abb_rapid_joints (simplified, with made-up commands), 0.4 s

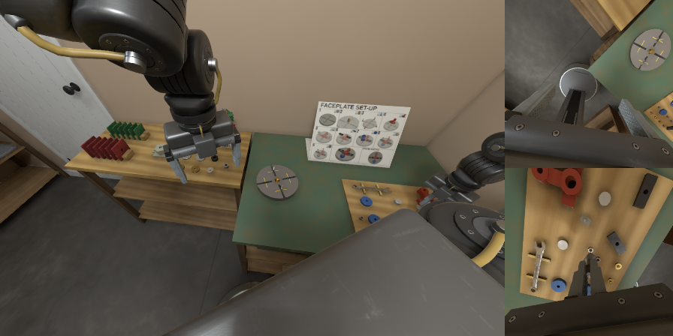R joints 78 112 -100 91 -69 4 -21, 144 -741 119, 0 0 -100, -100 0 0, 7. L joints 139 -5 -107 106 -54 40 -153, 384 -45 389, 0 0 -100, 0 -100 0, 110. Torso joints 781. Base. Camera 121 -32 674, 60 -26 -76, -40 -92 0
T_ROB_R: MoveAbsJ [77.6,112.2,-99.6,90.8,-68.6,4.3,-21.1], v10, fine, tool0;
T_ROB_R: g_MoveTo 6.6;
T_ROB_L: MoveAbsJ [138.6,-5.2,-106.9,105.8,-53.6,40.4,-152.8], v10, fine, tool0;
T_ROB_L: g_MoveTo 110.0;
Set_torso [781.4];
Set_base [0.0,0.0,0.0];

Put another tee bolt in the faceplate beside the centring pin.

T_ROB_R: MoveAbsJ [78.2,107.1,-97.0,108.4,-71.3,-2.4,-6.1], v300, fine, tool0;
T_ROB_R: g_MoveTo 0.0;
